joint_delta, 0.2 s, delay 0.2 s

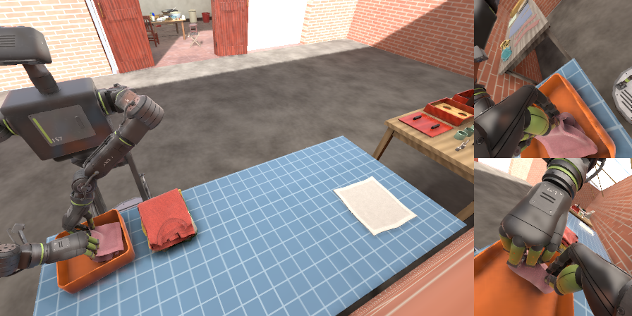R joints 72 30 -85 74 124 -60 -66, 485 -32 870, -13 21 -97, -9 97 22, 1, tips 16 35 124, 22 52 126, 3 52 126, -13 47 122, -28 49 110. L joints 106 14 -125 106 87 -28 6, 400 -37 872, 9 15 -99, -10 99 14, 1, tips 12 -37 125, 20 -52 126, 5 -53 126, -13 -49 122, -28 -49 109. Torso joints 407. Base. Camera 1025 248 1607, -65 35 -68, 48 88 0

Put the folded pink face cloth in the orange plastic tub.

R486507510489508492472499t503532485i498478490m501490494r500501500l500500500 L490480501482499494505499t507467484i499517492m500511495r501502499l500499500 B500500500
